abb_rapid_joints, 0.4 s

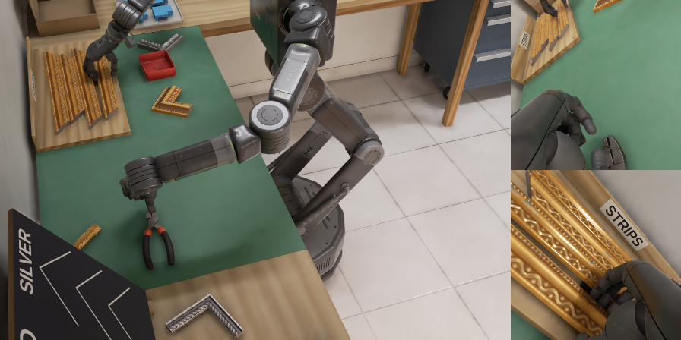R joints 67 49 -79 100 39 -65 53, 546 -235 31, 3 -11 -99, 100 7 2, 43, tips 15 16 124, 21 75 125, 4 74 125, -13 68 122, -28 71 109. L joints 69 53 -69 52 115 -83 -91, 513 398 40, 0 0 -100, -9 100 0, 9, tips 17 -30 106, 18 -64 108, 6 -44 74, -10 -40 66, -22 -39 60. Torso joints 317. Base. Camera 570 1444 1109, -23 -69 -69, -95 31 0
T_ROB_R: MoveAbsJ [67.4,48.7,-79.4,99.8,39.1,-64.7,53.4], vmax, fine, tool0;
T_ROB_R: g_MoveTo 43.2;
T_ROB_R: Set_thumb [15.0,16.2,124.4];
T_ROB_R: Set_index [20.7,75.2,125.4];
T_ROB_R: Set_middle [4.0,73.8,124.8];
T_ROB_R: Set_ring [-12.7,68.5,121.9];
T_ROB_R: Set_little [-27.8,70.9,109.5];
T_ROB_L: MoveAbsJ [69.1,52.6,-69.3,52.5,114.8,-83.1,-91.0], vmax, fine, tool0;
T_ROB_L: g_MoveTo 8.9;
T_ROB_L: Set_thumb [17.2,-29.8,106.0];
T_ROB_L: Set_index [17.9,-64.0,107.8];
T_ROB_L: Set_middle [6.3,-43.5,74.3];
T_ROB_L: Set_ring [-9.7,-40.4,65.9];
T_ROB_L: Set_little [-21.6,-38.9,59.5];
Set_torso [317.1];
Set_base [0.0,0.0,0.0];

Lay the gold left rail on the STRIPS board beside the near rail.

T_ROB_R: MoveAbsJ [72.1,50.9,-79.0,102.6,44.3,-67.3,51.2], vmax, fine, tool0;
T_ROB_R: g_MoveTo 56.7;
T_ROB_R: Set_thumb [14.9,9.0,123.8];
T_ROB_R: Set_index [20.7,83.8,125.4];
T_ROB_R: Set_middle [4.0,83.1,125.3];
T_ROB_R: Set_ring [-12.8,81.0,122.0];
T_ROB_R: Set_little [-27.9,83.3,109.5];
T_ROB_L: MoveAbsJ [69.1,52.8,-69.3,52.8,114.8,-83.1,-90.8], vmax, fine, tool0;
T_ROB_L: g_MoveTo 9.1;
T_ROB_L: Set_thumb [17.2,-29.6,106.0];
T_ROB_L: Set_index [17.5,-63.4,107.5];
T_ROB_L: Set_middle [6.3,-43.6,73.9];
T_ROB_L: Set_ring [-10.2,-40.3,65.9];
T_ROB_L: Set_little [-21.4,-39.3,59.4];
Set_base [0.1,0.1,0.0];
